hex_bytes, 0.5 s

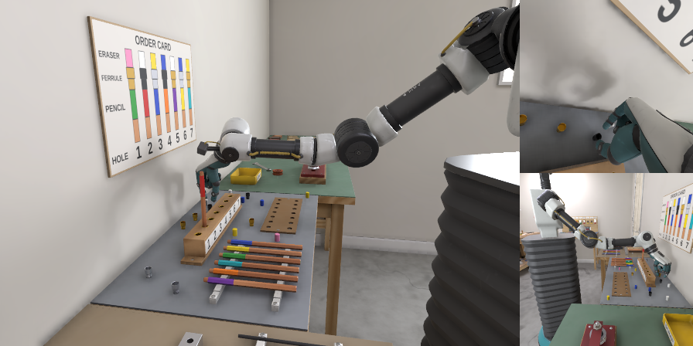R -155 325 950, 0 100 0, -76 0 65, 11, tips 15 29 124, 15 66 126, 7 43 74, -10 40 66, -22 39 59. Base. Camera 1254, 0 26 97, 100 1 0

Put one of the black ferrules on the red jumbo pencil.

7D781C8CD7F981D80AE2E800800800800800800800800800800800800800800800800800800
